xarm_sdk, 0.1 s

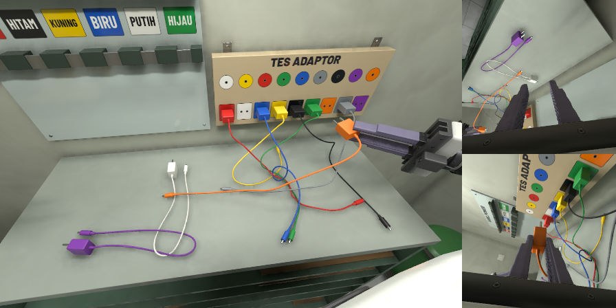R 386 -450 218, 78 63 -3, 11 -18 -98, 23. L 467 319 261, 38 -57 -73, 85 53 2, 40. Base. Head -22 43. Camera 146 -31 500, 68 -27 -68, -38 -93 0
right.set_servo_cartesian([386.2, -449.7, 217.8, -91.5, -12.4, -50.9])
right.set_gripper_position(152)
left.set_servo_cartesian([467.4, 318.8, 261.5, 178.8, 43.3, 121.5])
left.set_gripper_position(268)
base.move(0.0, 0.0, 0.0)
head.move(-22.1, 43.1)

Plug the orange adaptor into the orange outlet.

right.set_servo_cartesian([388.5, -508.2, 206.6, -90.6, -7.1, -56.6])
right.set_gripper_position(0)
left.set_servo_cartesian([467.5, 318.7, 261.1, 178.8, 43.2, 121.5])
head.move(-22.0, 43.1)
